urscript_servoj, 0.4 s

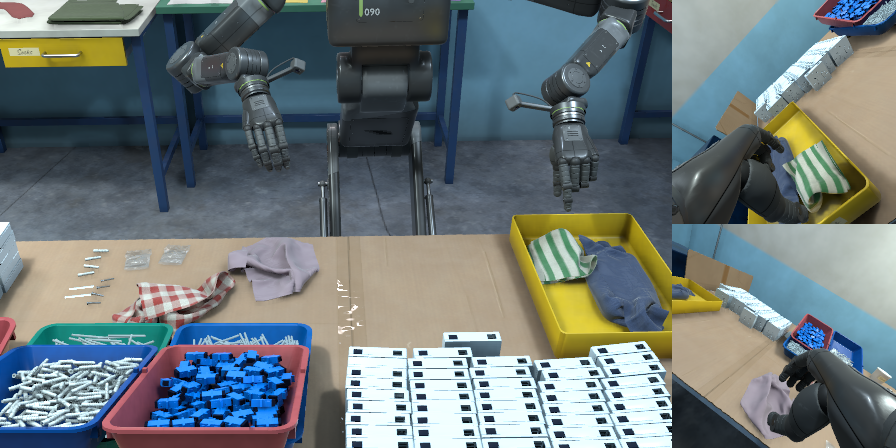R joints 9 50 -12 125 35 -55 33, 465 -248 163, 31 22 -93, 93 12 34, 44, tips 14 18 124, 21 76 125, 4 76 125, -13 77 121, -28 79 109. L joints 79 58 -96 100 32 -41 63, 574 287 126, 24 3 -97, -96 13 -23, 54, tips 16 2 124, 15 -90 126, 6 -44 74, -10 -40 66, -21 -39 60. Torso joints 298. Base. Camera 1726 -180 808, -85 3 -53, 4 100 -1
servoj([0.1544, 0.8755, -0.2081, 2.1814, 0.6150, -0.9562, 0.5810]) # right
rq_move(139) # right
set_thumb([0.014, 0.018, 0.124]) # right
set_index([0.021, 0.076, 0.125]) # right
set_middle([0.004, 0.076, 0.125]) # right
set_ring([-0.013, 0.077, 0.121]) # right
set_little([-0.028, 0.079, 0.109]) # right
servoj([1.3715, 1.0204, -1.6840, 1.7381, 0.5518, -0.7144, 1.0999]) # left
rq_move(111) # left
set_thumb([0.016, 0.002, 0.124]) # left
set_index([0.015, -0.090, 0.126]) # left
set_middle([0.006, -0.044, 0.074]) # left
set_ring([-0.010, -0.040, 0.066]) # left
set_little([-0.021, -0.039, 0.060]) # left
set_torso([0.298])
set_base([0.000, 0.000, 0.0000])

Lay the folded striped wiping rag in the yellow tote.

set_thumb([0.015, 0.018, 0.124]) # right
set_index([0.021, 0.077, 0.125]) # right
set_middle([0.004, 0.077, 0.125]) # right
servoj([1.4511, 1.0362, -1.7881, 1.7025, 0.7125, -0.5622, 0.7519]) # left
rq_move(182) # left
set_thumb([0.015, -0.017, 0.124]) # left
set_index([0.015, -0.071, 0.126]) # left
set_little([-0.021, -0.039, 0.059]) # left
set_base([0.000, 0.000, 0.0001])
